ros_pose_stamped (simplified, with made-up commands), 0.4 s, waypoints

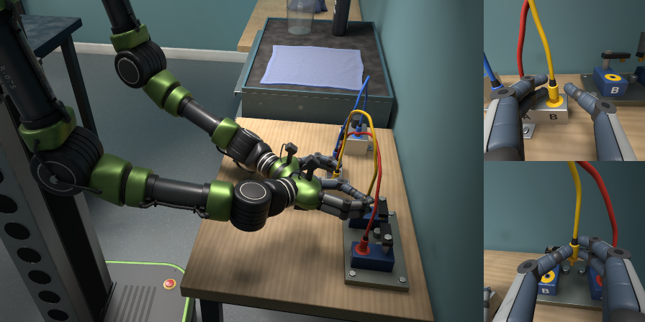R 692 -174 122, 100 -3 -8, -2 -99 11, 4, tips 0 4 139, 12 26 147, -12 26 147. L 661 -42 60, 99 -6 -8, -7 -99 -13, 23, tips 0 8 145, 12 -33 146, -12 -32 147. Base. Camera 491 -807 688, -5 79 -61, 100 6 -1
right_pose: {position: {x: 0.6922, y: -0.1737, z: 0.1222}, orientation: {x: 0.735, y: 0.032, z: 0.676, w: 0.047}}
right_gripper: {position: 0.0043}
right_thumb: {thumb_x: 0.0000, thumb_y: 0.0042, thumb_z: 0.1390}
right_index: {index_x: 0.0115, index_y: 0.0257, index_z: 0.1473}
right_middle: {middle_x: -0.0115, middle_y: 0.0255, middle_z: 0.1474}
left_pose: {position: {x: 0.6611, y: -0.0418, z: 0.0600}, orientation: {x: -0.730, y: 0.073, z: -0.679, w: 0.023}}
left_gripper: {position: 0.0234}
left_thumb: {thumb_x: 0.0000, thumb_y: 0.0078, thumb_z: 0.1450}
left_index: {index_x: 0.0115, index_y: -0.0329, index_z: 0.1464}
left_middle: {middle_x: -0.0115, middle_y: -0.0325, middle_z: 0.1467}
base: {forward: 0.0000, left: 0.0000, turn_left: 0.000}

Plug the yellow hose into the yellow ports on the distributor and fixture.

right_pose: {position: {x: 0.6905, y: -0.1437, z: 0.1122}, orientation: {x: 0.735, y: 0.032, z: 0.676, w: 0.047}}
right_gripper: {position: 0.0000}
right_thumb: {thumb_x: 0.0000, thumb_y: 0.0278, thumb_z: 0.1203}
right_index: {index_x: 0.0115, index_y: -0.0092, index_z: 0.1319}
right_middle: {middle_x: -0.0115, middle_y: -0.0098, middle_z: 0.1319}
left_pose: {position: {x: 0.6206, y: -0.0341, z: 0.0700}, orientation: {x: -0.730, y: 0.072, z: -0.679, w: 0.023}}
left_gripper: {position: 0.0245}
left_thumb: {thumb_x: 0.0000, thumb_y: 0.0081, thumb_z: 0.1448}
left_index: {index_x: 0.0115, index_y: -0.0327, index_z: 0.1462}
left_middle: {middle_x: -0.0115, middle_y: -0.0324, middle_z: 0.1468}
